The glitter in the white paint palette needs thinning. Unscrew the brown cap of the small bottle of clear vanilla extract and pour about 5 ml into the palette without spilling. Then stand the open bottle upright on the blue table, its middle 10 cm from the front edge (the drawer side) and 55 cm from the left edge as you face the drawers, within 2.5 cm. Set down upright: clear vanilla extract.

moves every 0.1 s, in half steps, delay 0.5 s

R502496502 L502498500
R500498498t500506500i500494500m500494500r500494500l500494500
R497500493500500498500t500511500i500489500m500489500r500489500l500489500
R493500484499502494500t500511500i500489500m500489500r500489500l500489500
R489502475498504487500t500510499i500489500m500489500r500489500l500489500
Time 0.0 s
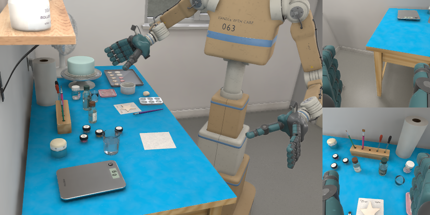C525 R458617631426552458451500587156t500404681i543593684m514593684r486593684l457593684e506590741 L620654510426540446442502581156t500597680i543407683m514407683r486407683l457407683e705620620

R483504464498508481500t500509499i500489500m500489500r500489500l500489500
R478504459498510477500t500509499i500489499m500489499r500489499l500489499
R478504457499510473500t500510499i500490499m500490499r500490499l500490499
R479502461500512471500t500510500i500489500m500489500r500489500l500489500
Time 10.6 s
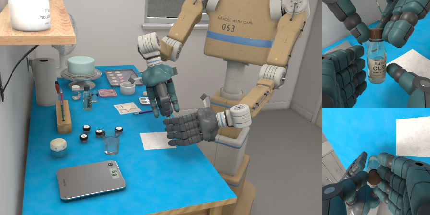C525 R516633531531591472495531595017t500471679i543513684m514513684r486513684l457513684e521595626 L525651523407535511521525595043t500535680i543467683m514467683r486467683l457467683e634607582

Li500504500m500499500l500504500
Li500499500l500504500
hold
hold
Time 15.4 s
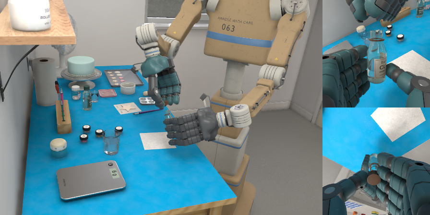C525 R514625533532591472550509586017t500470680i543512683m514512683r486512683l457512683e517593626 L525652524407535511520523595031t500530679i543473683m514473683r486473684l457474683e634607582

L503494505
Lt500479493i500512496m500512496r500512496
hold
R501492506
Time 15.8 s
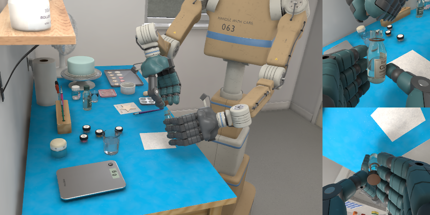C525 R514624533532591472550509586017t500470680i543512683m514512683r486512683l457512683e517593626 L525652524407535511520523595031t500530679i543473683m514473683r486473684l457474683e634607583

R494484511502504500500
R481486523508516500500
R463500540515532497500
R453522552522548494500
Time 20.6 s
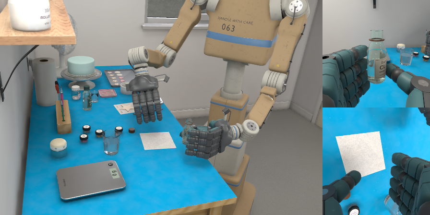C525 R502652553526585455493455411063t500454680i543542684m514542684r486542684l457542684e516614658 L540652509406500465465500594031t500531679i543474683m514474683r486474683l457474683e644619596

R538486473488530461500
R540486473490530459500
R543486470489530455500
R544486466489528455500
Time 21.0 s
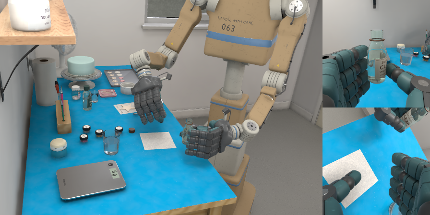C525 R509649547534571439459453422062t500454680i543542684m514542684r486542684l457542684e519617663 L540652509406500465465500594031t500531680i543474683m514474683r486474683l457474683e644619596

R546486462491526455500
R549486459493524456500
R550488453492522458500
R544488454495518466500
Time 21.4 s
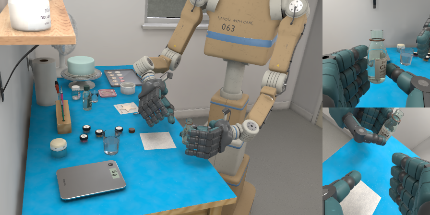C525 R517646540538554425429464439062t500454680i543542684m514542684r486542684l457542684e526621666 L540652509406500465465500594031t500531680i543474683m514474683r486474683l457474683e644619596

R529490465496512479500
R517494479498506489500
R507496493
hold
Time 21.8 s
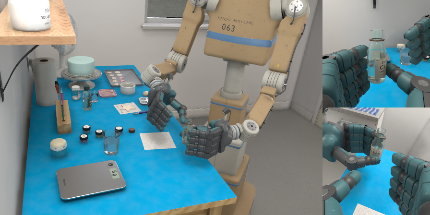C525 R526644531538535414411489456062t500454680i543542684m514542684r486542684l457542684e536623663 L540652509406500465465500594031t500531680i543474683m514474683r486474683l457474683e644619596

R502496502
hold
R502496500t500504500i500496500m500496500r500496500l500496500
R504492493t500505500
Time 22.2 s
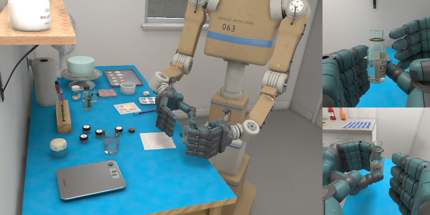C525 R531643524536528411407502463062t500455680i543542684m514542684r486542684l457542684e540623660 L540652509406499465465500594031t500531680i543474683m514474683r486474683l457474683e644619596

R508488481502500502500t500501500i500499500m500499500r500499500l500499500
R513484466504500503500t500508499i500497499m500497499r500497499l500497499
R517484458t500502500i500498500m500498500r500498500l500498500
R518488459t500506499i500497499m500497499r500497499l500497499
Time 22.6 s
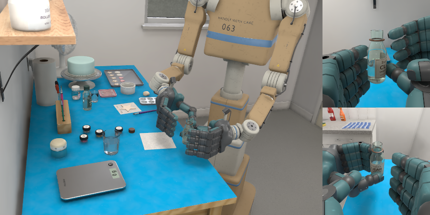C525 R532643524536528411407501463061t500455680i543542684m514542684r486542684l457542684e540623660 L540652509406499465465500594031t500531680i543474683m514474683r486474683l457474683e644619596

R517494467502500500500t500500501i500500501m500500501r500500501l500500501
R513496476t500504500i500496500m500496500r500496500l500496500
R509496486t500504500i500496500m500496500r500496500l500496500
Rt500505500i500495500m500495500r500495500l500495500
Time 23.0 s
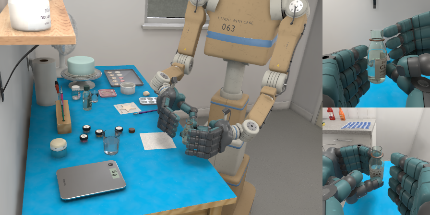C525 R533641518536530411407501463053t500459680i543538683m514538683r486538683l457538683e541621653 L540652509406500465465500594031t500531680i543474683m514474683r486474683l457474683e644619596

Rt500504500i500495500m500495500r500495500l500495500
Rt500504500i500495500m500495500r500495500l500495500
Rt500504500i500495500m500495500r500495500l500495500
Rt500504500i500495500m500495500r500495500l500495500
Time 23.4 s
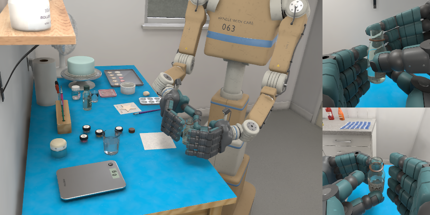C525 R536641511536531412407501463048t500462680i543536684m514536684r486536684l457536684e541619648 L540652509406499465465500594031t500531680i543474683m514474683r486474683l457474683e644619596

Rt500504500i500495500m500495500r500501500l500495500
Rt500499500i500495500m500495500l500499500
Ri500495500m500495500r500502500
Ri500494500m500494500
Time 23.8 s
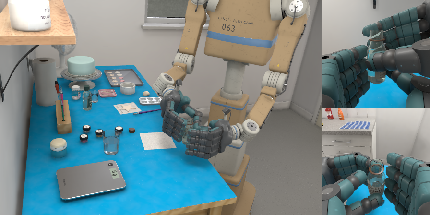C525 R536641511535531412407501463038t500466680i543530683m514530683r486530683l457530683e541619647 L540652509406499465465500594031t500531680i543474683m514474683r486474683l457474683e644619596

hold
hold
Ri500494499m500494499 Lt500487496i500508497m500508497r500508497l500507498
Rl500501499 Lt500497499i500502499m500502499r500502499l500502499
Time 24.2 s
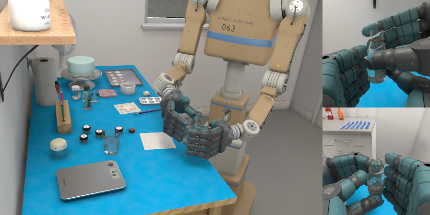C525 R536641511535531412407501463035t500467680i543528684m514528684r486528684l457528684e541619647 L540652509406499465465500594031t500531680i543474683m514474683r486474683l457474683e644619596

Lt500501500i500499500m500499500r500499500l500499500
Lt500501500i500498500m500498500r500498500l500498500
Ri500494500m500494500 Lt500501500i500498500m500498500r500498500l500498500
Rt500502500i500499500m500499500r500499500l500499500 Lt500502500i500497500m500497500r500497500l500497500
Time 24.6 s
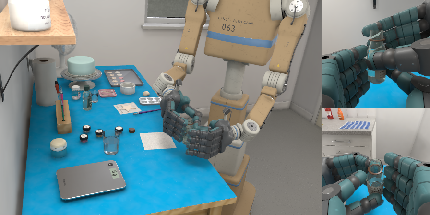C525 R536641511535531412407501463035t500466680i543527684m514527684r486527684l457527684e541619647 L540652509406499465465500594031t500531680i543474683m514474683r486474683l457474683e644619596

Rt500511497i500495498m500495498r500495498l500495498 Lt500507500i500492500m500492500r500491500l500492500
Rt500520493i500491497m500491497r500491497l500491497 Lt500510500i500491500m500491500r500490500l500491500
Rt500525491i500489496m500489496r500489496l500489496 Lt500507500r500493500
Rt500523492i500490497m500490497l500490497
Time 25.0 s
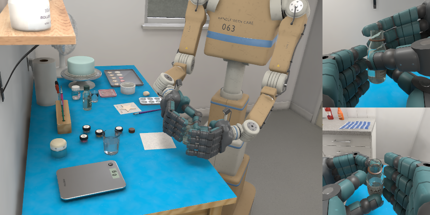C525 R536641511535531412407501463035t500466680i543526684m514526684r486526684l457526684e541619647 L540652509406499465465500594035t500533680i543472683m514472683r486472683l457472683e644619596

Rm500489497r500489497 L505496505
Rt500521493 L514496509
L530496514t500500501
L551496520
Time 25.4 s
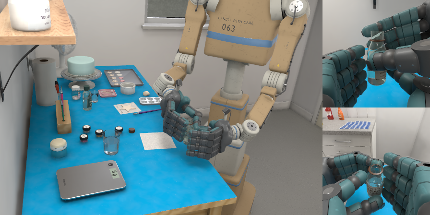C525 R536641511535531412407501463030t500469679i543525683m514525683r486525683l457525683e541619648 L540652509406499465465500594049t500539680i543464683m514464683r486464683l457464683e644619596

R501496504 L568494528
R500496510500500502500 L575494531
R498498522499500504500 L568496528
R492502537500498508500 L547496520
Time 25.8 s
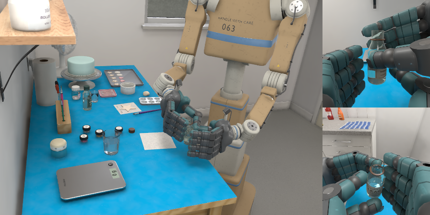C525 R536641511535531412407501463030t500469679i543525683m514525683r486525683l457525683e541619647 L542652510406500465465500594053t500541680i543462683m514462683r486462683l457462683e646620599

R487506553500494510500 L526496511
R480506567499492516500 L511496506500502500500
R478508581500488522500
R477506595502484529500
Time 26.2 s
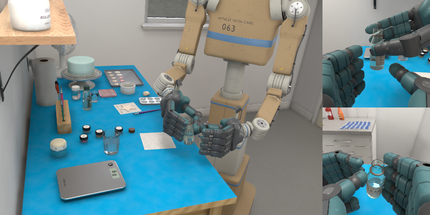C525 R536641512535531412407500463030t500469679i543525683m514525683r486525683l457525683e542619649 L556652515406500465465500594054t500541681i543462683m514462683r486462683l457462683e658626608

R475506603501480535500
R475506603502476539500
R476506599504472540500
R477506593504470540500
